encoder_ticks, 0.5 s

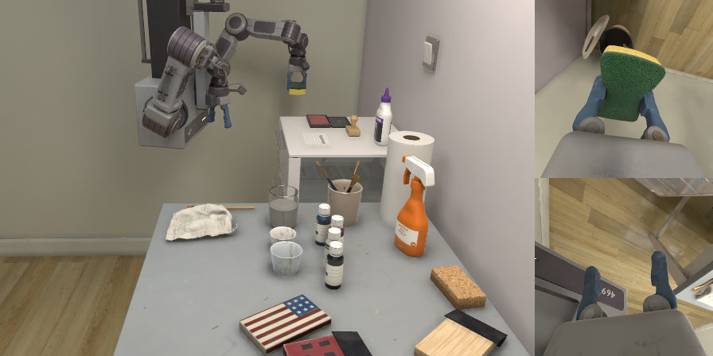R joints 154 21 88 135 50 -54 -11, 173 -54 903, 0 0 -100, 82 -57 0, 72. L joints 160 26 13 85 70 -59 38, 378 367 939, 0 0 -100, -98 -21 0, 42. Torso joints 359. Base. Camera 598 -1579 1381, -15 91 -40, 98 18 2
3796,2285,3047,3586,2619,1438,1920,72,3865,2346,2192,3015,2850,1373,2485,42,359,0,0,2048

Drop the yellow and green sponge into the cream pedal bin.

3792,2283,3044,3591,2615,1448,1925,72,3864,2354,2198,3021,2850,1383,2490,40,306,0,0,2048
